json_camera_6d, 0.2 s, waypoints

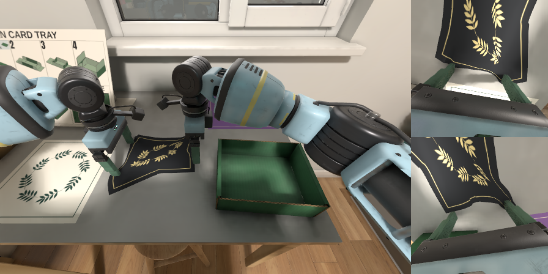R -26 24 476, 0 74 67, -1 -67 74, 108. L -242 52 455, 1 70 71, 1 71 -70, 107. Base. Head 0 46. Camera 1155, 0 -70 -72
{"right": {"position": [-0.026, 0.024, 0.476], "rotation": [-1.000, 0.010, -0.007, -0.012, -0.669, 0.743], "gripper": 0.108}, "left": {"position": [-0.242, 0.052, 0.455], "rotation": [1.000, -0.015, 0.003, 0.012, 0.715, -0.699], "gripper": 0.107}, "base": [0.000, 0.000, 0.000], "head": [-0.001, 0.799]}

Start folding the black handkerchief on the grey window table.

{"right": {"position": [-0.025, 0.027, 0.481], "rotation": [-1.000, 0.011, 0.000, -0.007, -0.654, 0.756], "gripper": 0.108}, "left": {"position": [-0.241, 0.050, 0.465], "rotation": [1.000, -0.008, 0.005, 0.009, 0.716, -0.698], "gripper": 0.108}, "base": [0.000, 0.000, 0.000], "head": [-0.001, 0.798]}
